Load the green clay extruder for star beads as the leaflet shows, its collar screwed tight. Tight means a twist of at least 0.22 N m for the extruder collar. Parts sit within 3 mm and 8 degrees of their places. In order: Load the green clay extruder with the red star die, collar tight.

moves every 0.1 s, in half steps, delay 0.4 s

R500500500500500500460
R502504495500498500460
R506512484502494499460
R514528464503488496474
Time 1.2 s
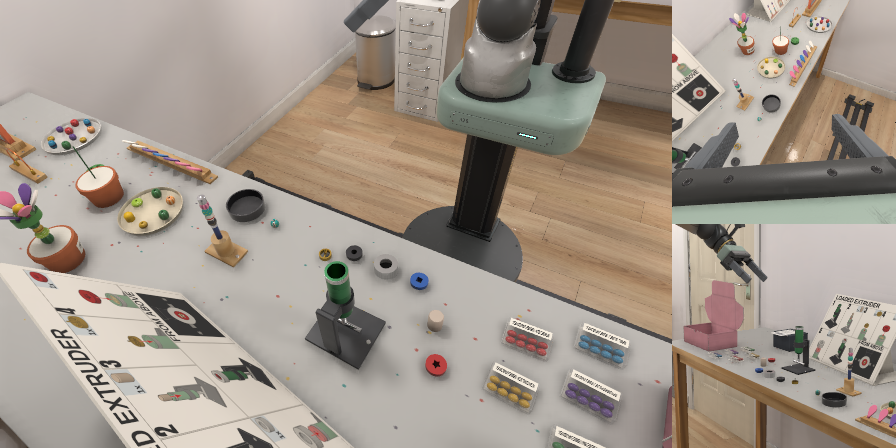C548 R501558408425566505503495600110e590494479

R523542442502480495500
R529552428502474495500
R533560422503472492500
R534564419503470492500
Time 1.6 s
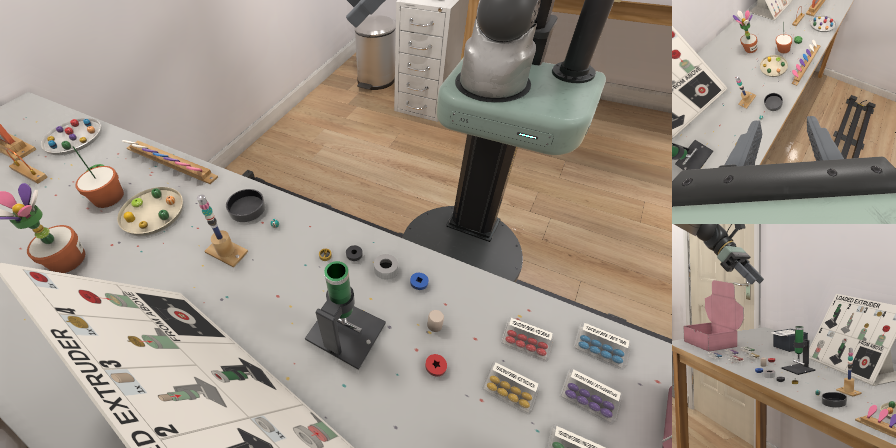C548 R502560405425566504499494600044e589493478

R533564417504470494500
R536564418503470492500
R535564416503470492500
R534562419503470492500
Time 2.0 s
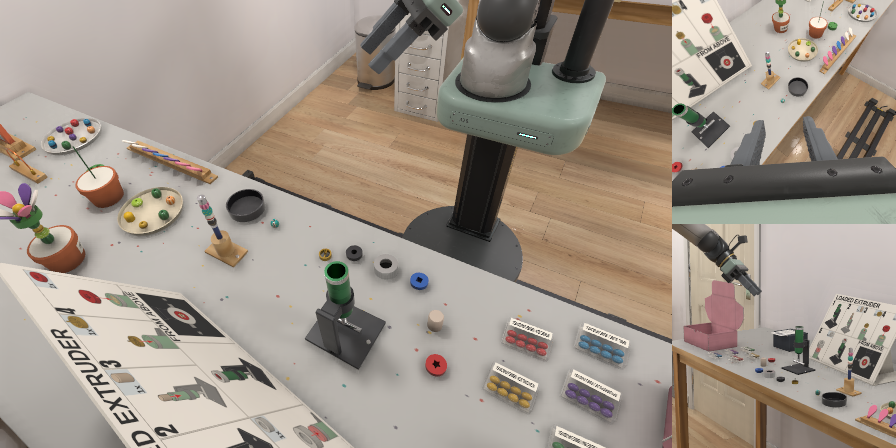C548 R508572389429570491480492598044e584492471

R534564419503470492500
R534564419503468492500
R535566421503468492500
R534568423501468493500
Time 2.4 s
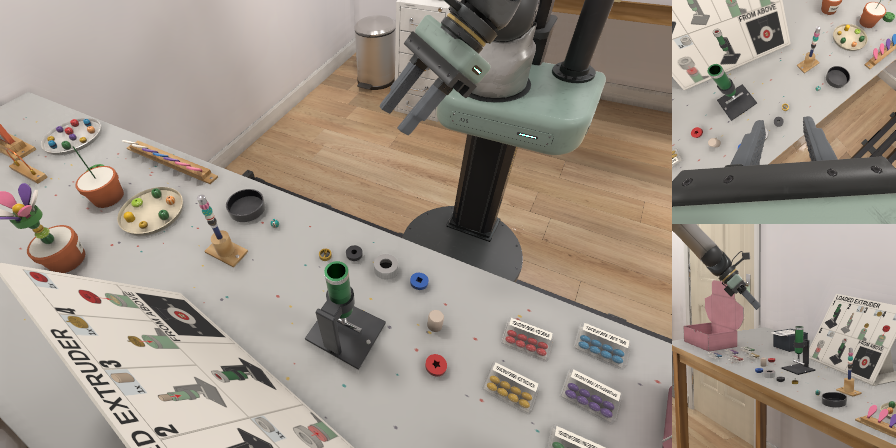C548 R516587371437574477458491590044e577492457

R535572425503466492500
R533574426503466492500
R530576430503466492500
R529578437503466492500
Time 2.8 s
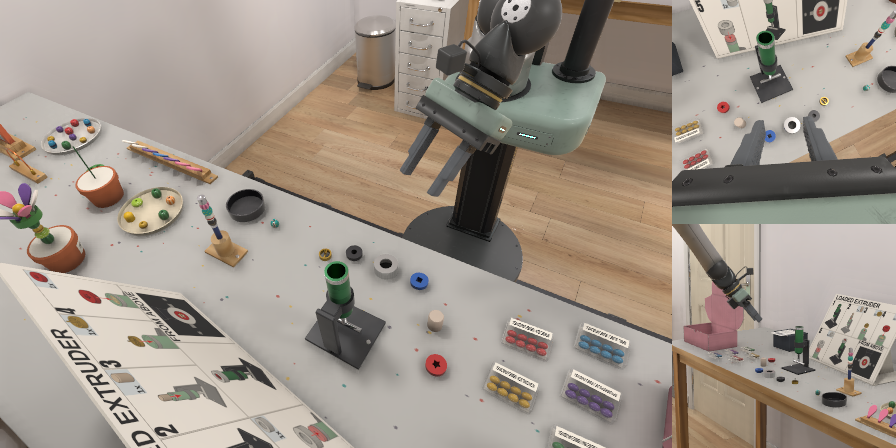C548 R523601353448578466437492577044e570496441

R527580442503466492500
R523580451503466492500
R517580463503466492500
R511564477502472495500
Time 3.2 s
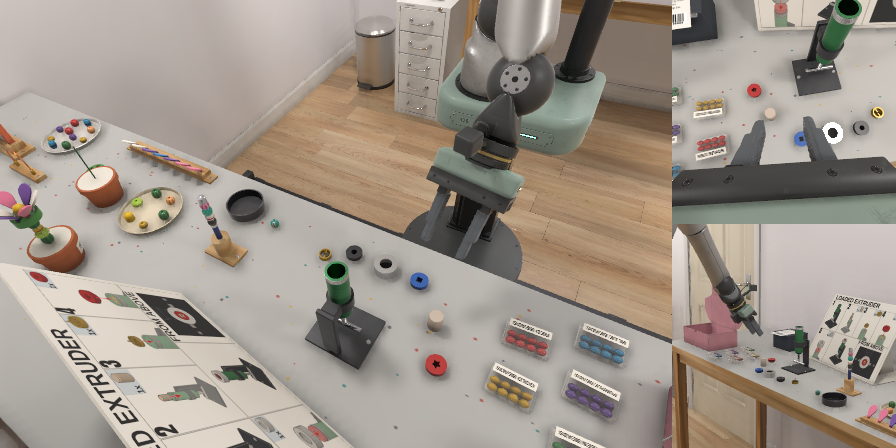C548 R530619337463582457419495558044e563503425

R504542489500482496500
R501520497501492497500
R499506498
hold
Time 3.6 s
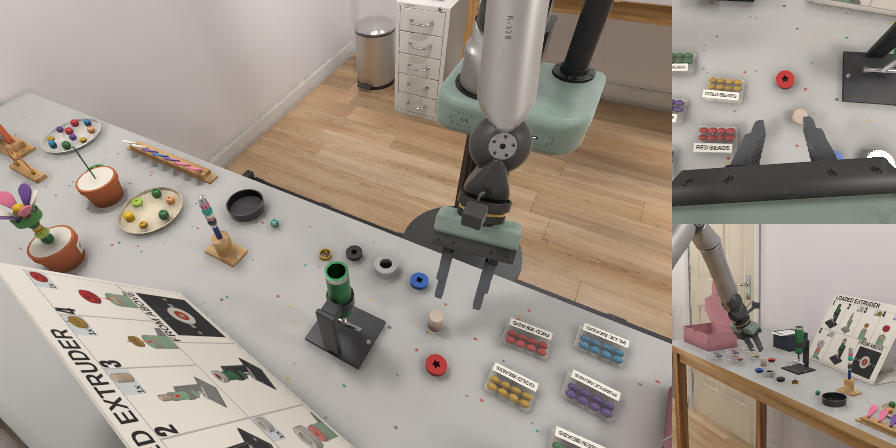C548 R536638327481585452406499534044e555515408

hold
hold
hold
R498490501
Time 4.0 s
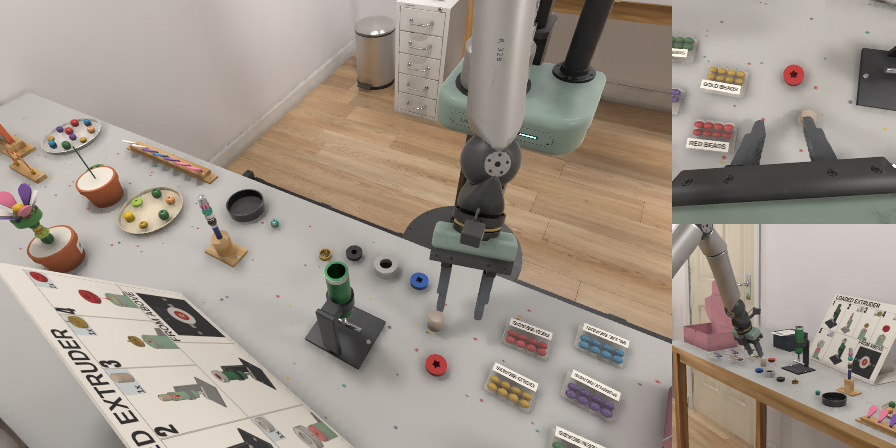C548 R536641326484586451405500531044e553517407

R498478501
R499474498498504501500e514486511
R495480498500510500500e481494516
R485490501502518499500e486498509
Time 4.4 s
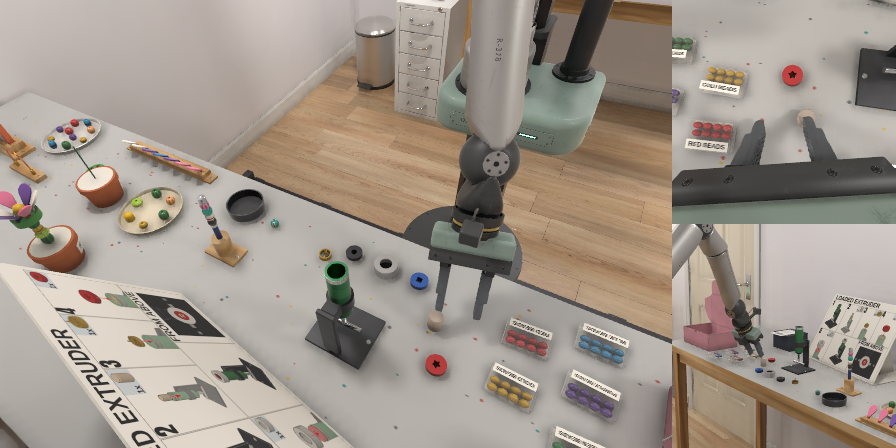C548 R536641326484586451405500531044e552517407

R486494498500526500500e501502497
R485498496500530500500e507504492
R481500498500532500500e508506489
R481502498500534500500
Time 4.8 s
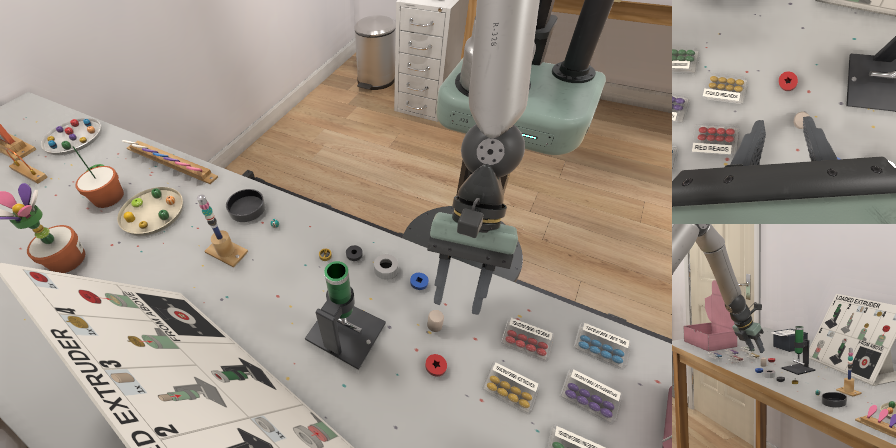C548 R534636326481586452407500536044e555514409

R481502498500534500500
R484506499500532500500
R488506499500528500500
R492508502501522502500
